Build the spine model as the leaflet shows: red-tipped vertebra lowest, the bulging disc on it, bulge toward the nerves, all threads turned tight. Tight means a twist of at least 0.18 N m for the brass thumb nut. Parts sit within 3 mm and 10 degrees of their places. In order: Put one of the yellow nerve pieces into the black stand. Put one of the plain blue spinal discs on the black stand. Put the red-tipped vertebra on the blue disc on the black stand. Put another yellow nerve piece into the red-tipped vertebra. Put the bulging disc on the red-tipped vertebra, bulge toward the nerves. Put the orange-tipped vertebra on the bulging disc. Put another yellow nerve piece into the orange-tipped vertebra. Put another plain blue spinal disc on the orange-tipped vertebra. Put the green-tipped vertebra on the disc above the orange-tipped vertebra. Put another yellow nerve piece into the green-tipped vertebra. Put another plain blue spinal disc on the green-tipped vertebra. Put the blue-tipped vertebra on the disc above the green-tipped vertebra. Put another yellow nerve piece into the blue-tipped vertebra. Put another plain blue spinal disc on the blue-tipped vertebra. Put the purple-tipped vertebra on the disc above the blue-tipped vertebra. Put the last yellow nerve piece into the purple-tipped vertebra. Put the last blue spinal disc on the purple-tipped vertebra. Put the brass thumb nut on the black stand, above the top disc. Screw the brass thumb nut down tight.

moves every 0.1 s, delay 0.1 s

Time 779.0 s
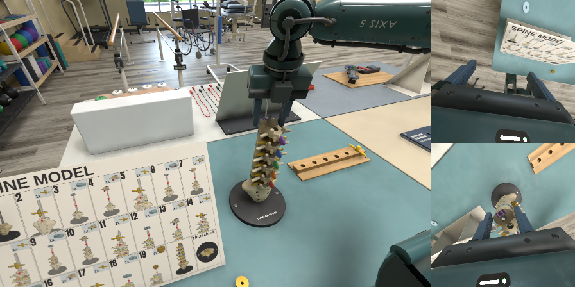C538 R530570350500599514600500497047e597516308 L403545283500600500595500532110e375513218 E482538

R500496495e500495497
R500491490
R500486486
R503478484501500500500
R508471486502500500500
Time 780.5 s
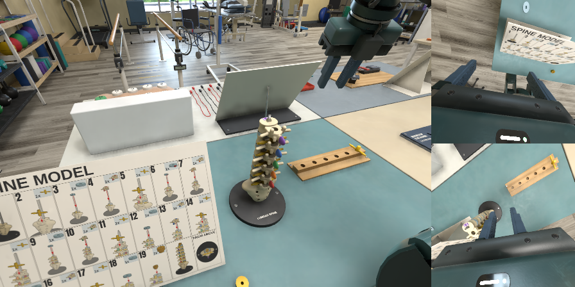C538 R566550360498596529600501503030e614523294 L403545283501600500595500532110e375513218 E482538

R547500526506498500500
R547500526505498500500
R546500527505499500500
R546499527506499500500e503503497
R546499526506498500500
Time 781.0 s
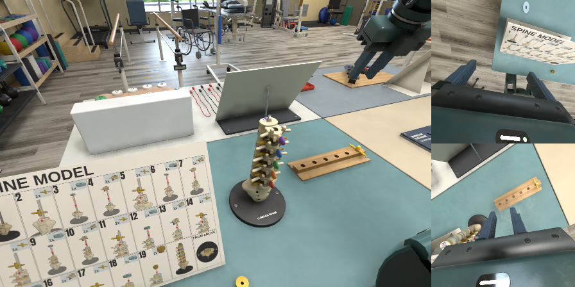C538 R590550374497593538600500506030e618530291 L404545283500600500595500532110e375512218 E482538

R547499526506498500500
R546500527505498500500
R546499527506498500500
R545500526506498500500
R543502525506498500500
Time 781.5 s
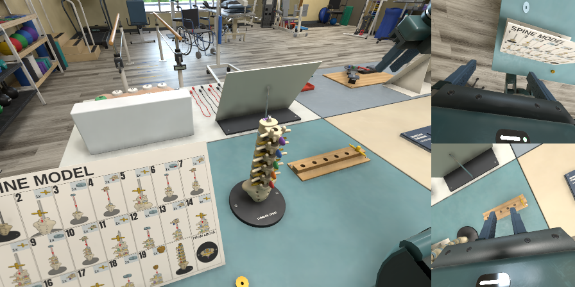C538 R614550388495588546599500510030e617530292 L404545283500600500595500532110e375513218 E482538

R537510523506498500500
R529519519506499500500
R521531513506499501500
R513540509506498501500
R508549505505498500500
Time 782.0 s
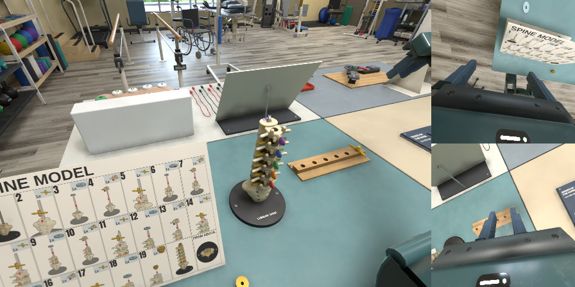C538 R631560397492584554599500513030e614531298 L404545283500600500595500532110e375513218 E482538

R504552504505498500500
R503553503505498501500
R504553502506498501500
R504553502506498501500e504513495
R504553502505498501500e501511500
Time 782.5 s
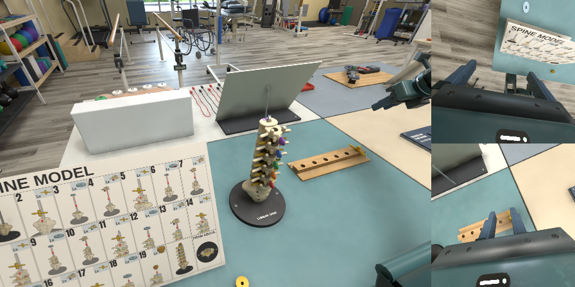C538 R633587399490578562599500517030e619542293 L403545283500600500595500532110e375513218 E482538

R503552502505498501500e498512505
R503552502505498501500
R503545502505498501500
R502538501504499501500
R502526501503499501500
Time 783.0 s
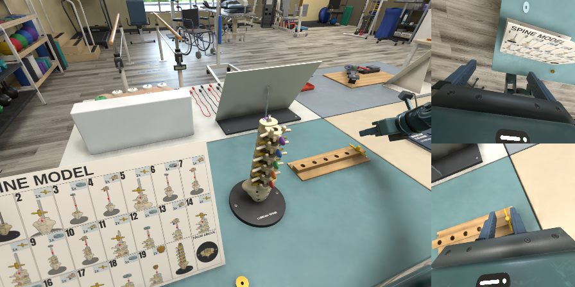C538 R635613400486572568598500520030e617549295 L404545283500600500595500532110e375512218 E482538

R501516501
R500507500
hold
hold
hold
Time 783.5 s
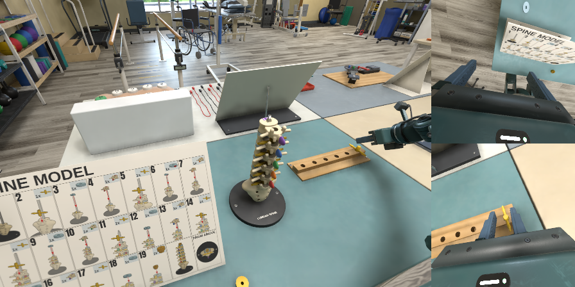C538 R635619400485571569598500521030e616553297 L403545283500600500595500532110e375512218 E482538

hold
R500504501
R500509502
R500515503500501500500
R500518504500501500490
R500516502500501500500
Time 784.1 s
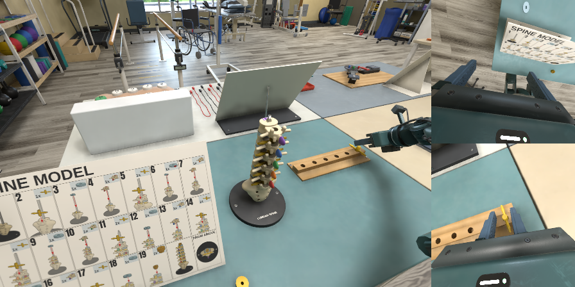C538 R635623401486571569598500520030e614555299 L404545283500600500595500532110e375512218 E482538

R500511501
hold
hold
hold
R500500500500500500479
hold
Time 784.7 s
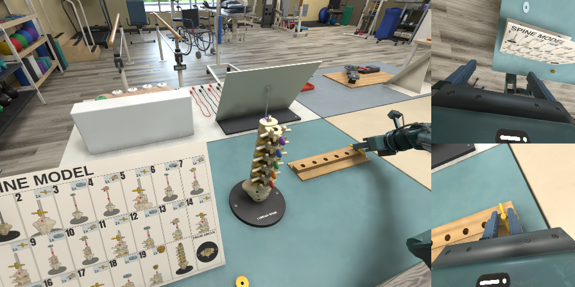C538 R635627401486571569598500519020e612559301 L404545283500600500595500532110e375512218 E482538

hold
hold
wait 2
R500497500
R500492500
R500483500
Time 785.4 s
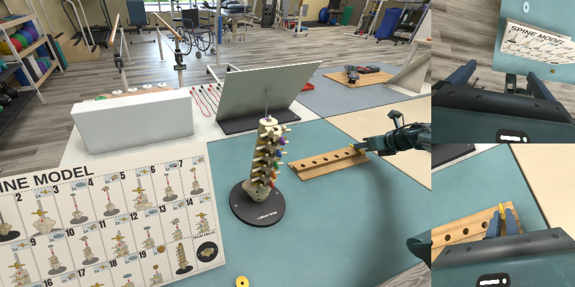C538 R635626401486571569598500520012e612558301 L403545283500600500595500532110e375512218 E482538

R498477498500499500500
R493474494500496500500
R484474489500493500500
R473475483500488500500
R465478477500484500500
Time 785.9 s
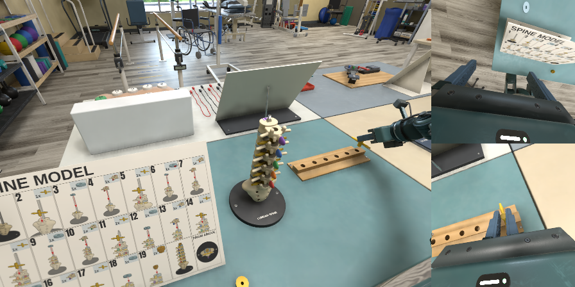C538 R632615399483571569597500524012e618551295 L403545283500600500595500532110e375512218 E482538

R459480474500482501500
R457480473500481501500
R457478473499481500500
R459476473499481500500
R461473474500480501500
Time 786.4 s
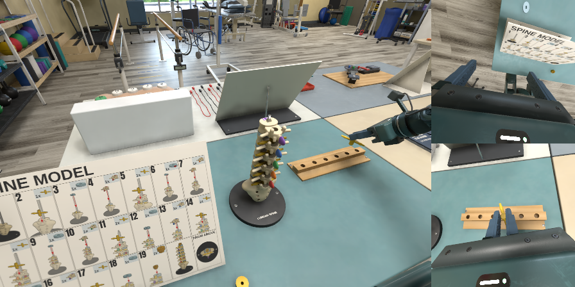C538 R614605387465571562587500550012e625548280 L403545283500600500595500532110e375512218 E482538

R462470474500480501500
R462468475500480500500
R463467476499480500500
R463466476499480501500
R463466475499480501500
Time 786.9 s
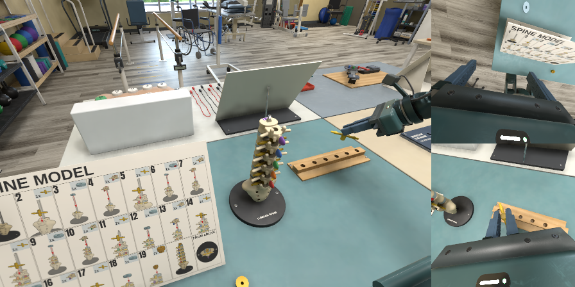C538 R593589373445571544563499578012e628548274 L404545283500600500595500532110e375512218 E482538

R463466475500481500500
R463466475500481500500
R463467476500480501500
R463467476499480501500
R464467476499481500500
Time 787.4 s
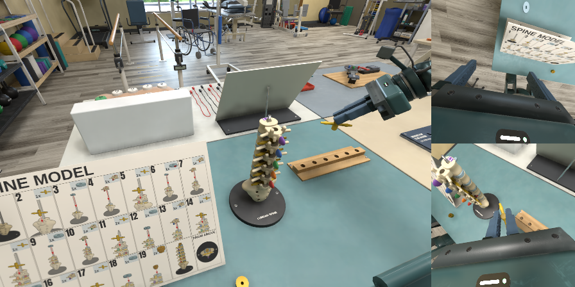C538 R576573361435571526536499593012e627547275 L404545283500600500595500532110e375512218 E482538

R464467475500481500500
R463471476500481500500
R462477477500481500500e491489519 Le500500500
R462487480500482500500
R465495483500484501500
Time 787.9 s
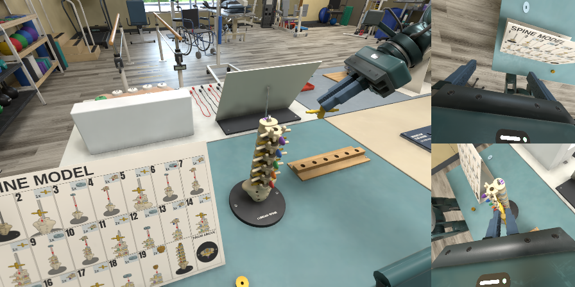C538 R554556347430571499499500600012e623544284 L403545283500600500595500532110e375512218 E482538

R474503488499489501500
R483504494500493500500
R492503497500497500500
hold
hold
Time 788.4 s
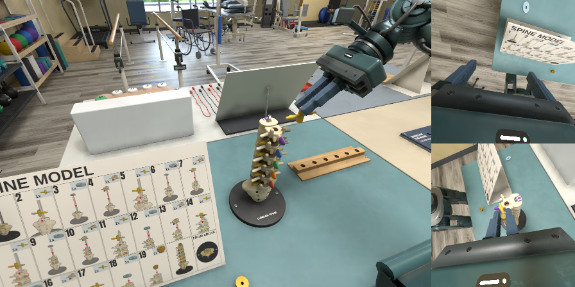C538 R543556342431571486481500598012e620541290 L404545283500600500595500532110e375513218 E482538

hold
hold
R495501500
R488501501
R478502501
R473504501
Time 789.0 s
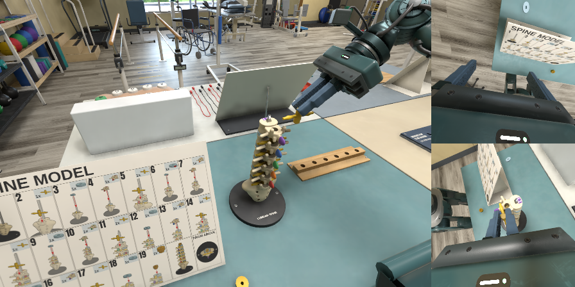C538 R541556342431571487481500598012e620540291 L403545283500600500595500532110e375513218 E482538

R477506500
R485508500
R493510500
R498511500
R500511500
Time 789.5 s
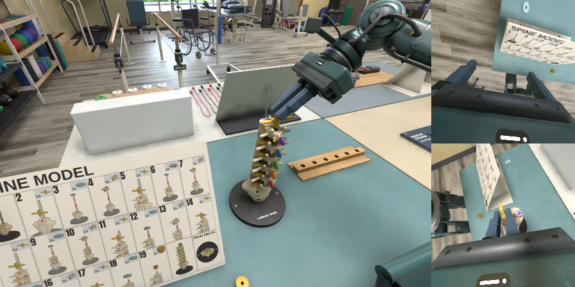C538 R531559342431571487481500598012e617540295 L403545283500600500595500532110e375513218 E482538

R501510500
R500508500500499500500
R500505500
R500503500
hold
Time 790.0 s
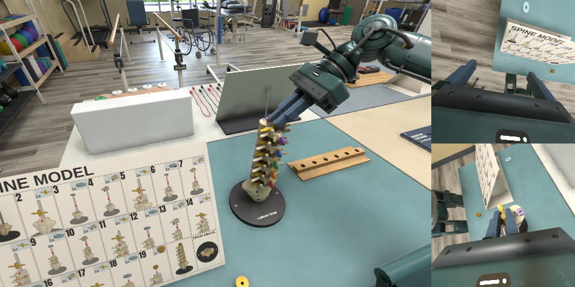C538 R531564342431571486480500598012e618541295 L403545283500600500595500532110e375513218 E482538

hold
R500501500500500499510
R500501500500500499506
R500500500500500500500
hold
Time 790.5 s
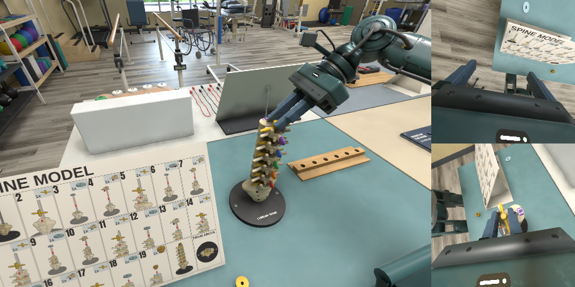C538 R531564342431571486480500598018e618541295 L404545283500600500595500532110e375513218 E482538

hold
hold
R502498501
R506494501
R513488501
R518484501
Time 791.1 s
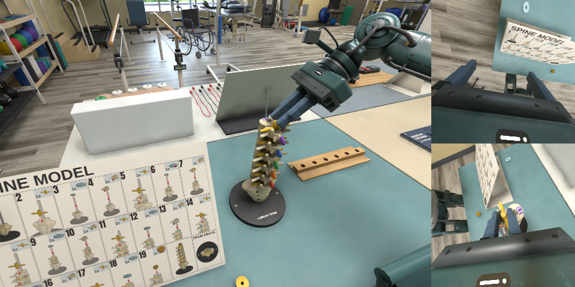C538 R532563342431571486480500598018e618541294 L403545283500600500595500532110e375513218 E482538

R517484501
R513488501
R507494500
hold
R500500500
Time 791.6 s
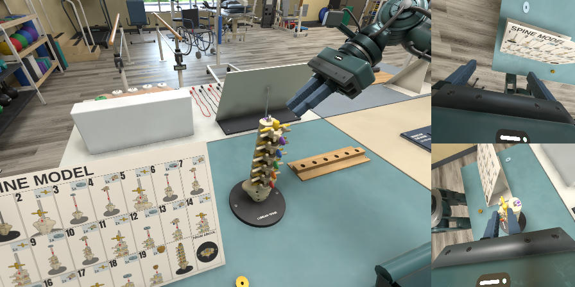C538 R539557342431571486480500598018e619541292 L404545283500600500595500532110e375513218 E482538

hold
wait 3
Re500507502
hold
Re499510504
Re499510504
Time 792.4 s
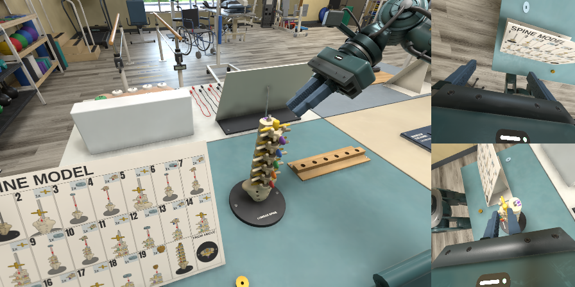C538 R539556342431571486480500598018e619542293 L403544283500600500595500532110e375512218 E482538

Re499510504
Re498509503 Le499500500
Re498510503 Le499500499
Re497510503
Re498512503
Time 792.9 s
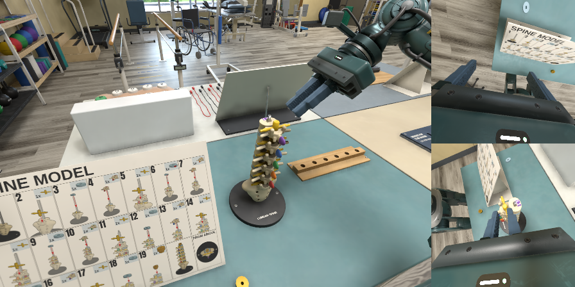C538 R539557342431571486480500598018e618547295 L403545283500600500595500532110e375513218 E482538

Re496513505 Le499501500
Re495516505
Re495515505
hold
hold
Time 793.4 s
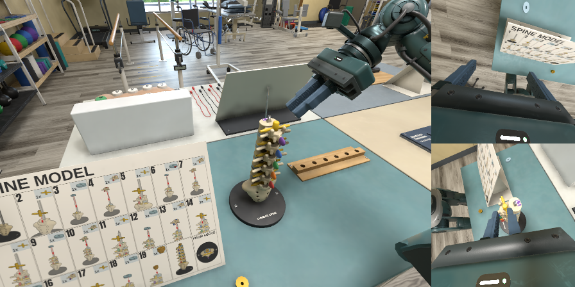C538 R539557342431571486480500598018e616554297 L403545283500600500595500532110e375513218 E482538

hold
hold
R499498494500503500500
R498495486500506500500
R498490474500510500500
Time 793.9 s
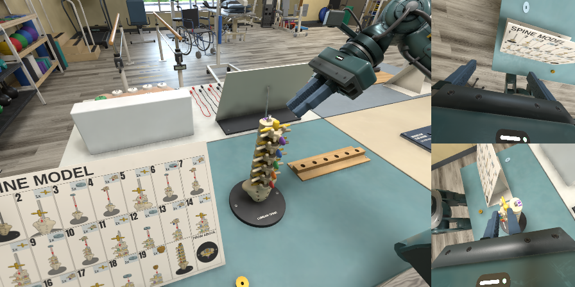C538 R539556341431571488483500599018e616554296 L403545283500600500595500532110e375513218 E482538

R497486463500514500500
R497483456500518500500
R497482452500519499500
R496483453500518499500
R496484457500516500500
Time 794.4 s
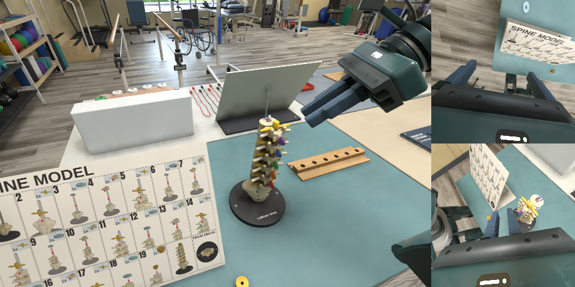C538 R537549320431572508511500599018e627541275 L403545283500600500595500532110e375513218 E482538

R498488468499512501500
R499492480499508501500
R499496491500504500500
R499499497500501500500
R500500500
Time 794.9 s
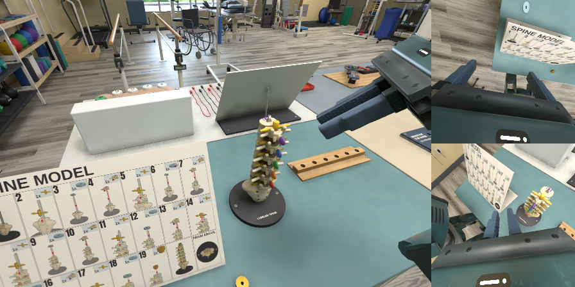C538 R536544308433572520528500596018e630534258 L403545283500600500595500532110e375513218 E482538

hold
B498501500
B490504500
B477509500
B464513499
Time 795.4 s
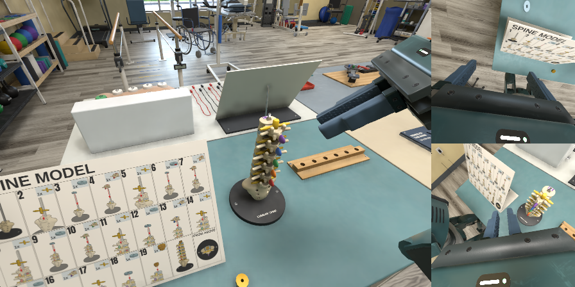C538 R536545308433572519527501596018e630534258 L403545283500600500595500532110e375513218 E482538

B458516499
B461515499
B474510500
hold
B499503500
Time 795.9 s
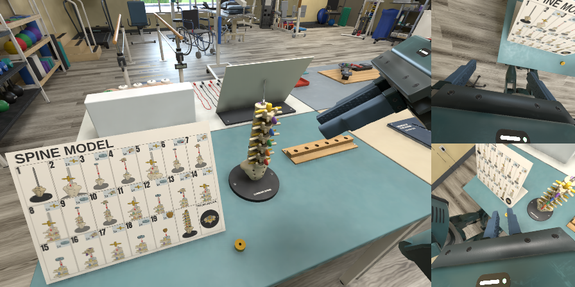C538 R536544308433572519527500596018e630534259 L403545283501600500595499532110e375513219 E482538

B500507500
B496512500
B493517500
B490522500
B489526500
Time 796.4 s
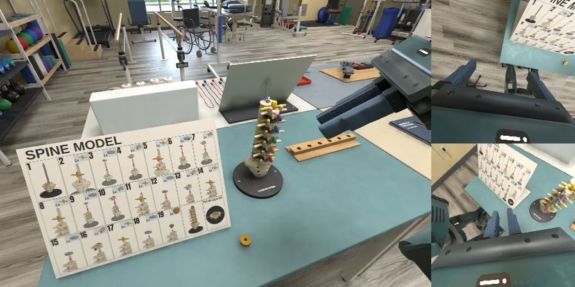C538 R536544308433572519527500596018e630534259 L403545283500600500595500532110e376513219 E482538

B488529500
B487532500
B485534500
B484536500
B484538499
